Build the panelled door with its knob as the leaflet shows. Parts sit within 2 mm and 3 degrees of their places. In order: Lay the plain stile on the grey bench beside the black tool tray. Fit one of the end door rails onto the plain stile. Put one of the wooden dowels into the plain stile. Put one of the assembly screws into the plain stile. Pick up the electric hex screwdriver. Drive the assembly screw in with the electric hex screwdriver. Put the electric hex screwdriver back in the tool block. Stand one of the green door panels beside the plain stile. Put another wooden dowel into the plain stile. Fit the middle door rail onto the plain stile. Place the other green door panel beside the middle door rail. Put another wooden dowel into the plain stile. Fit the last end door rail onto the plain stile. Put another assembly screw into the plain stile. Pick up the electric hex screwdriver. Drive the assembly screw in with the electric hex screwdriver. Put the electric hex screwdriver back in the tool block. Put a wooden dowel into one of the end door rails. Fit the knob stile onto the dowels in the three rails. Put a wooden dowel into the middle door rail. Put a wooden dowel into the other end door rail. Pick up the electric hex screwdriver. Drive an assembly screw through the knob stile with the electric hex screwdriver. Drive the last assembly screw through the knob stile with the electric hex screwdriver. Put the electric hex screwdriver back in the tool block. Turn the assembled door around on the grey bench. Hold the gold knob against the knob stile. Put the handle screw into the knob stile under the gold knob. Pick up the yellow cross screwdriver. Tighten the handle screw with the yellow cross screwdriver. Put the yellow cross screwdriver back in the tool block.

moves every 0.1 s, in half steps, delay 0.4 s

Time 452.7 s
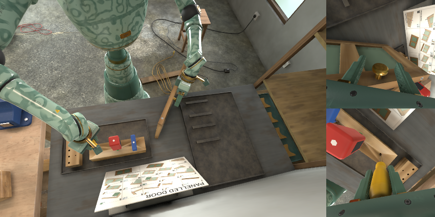C564 R450687294502600499454500411030e396599329 L544682348484591461466458416060e554632443

R499552502 L541484485
R499548504 L522490493
R499534504
R499520502 L502498501
hold
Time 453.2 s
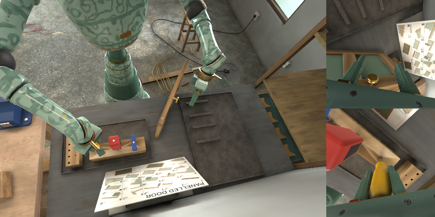C564 R450697294501600499454500411030e400605330 L560673345484591462466458416060e557624438

R499500502500500500500
hold
hold
R499498502500500500519
hold
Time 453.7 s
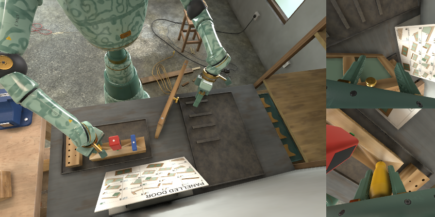C564 R451705294501600499454500411030e403610331 L562672343484591461466458416060e557622436

hold
hold
hold
hold
R500482500
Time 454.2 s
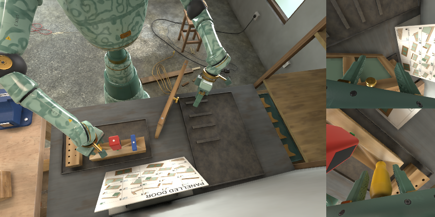C564 R450705294501600499454500411049e403610331 L562672343484591461466458416060e557622436

R500462500
R499440502
R497426501
R498424499
R500432500
R502450501
R500470500
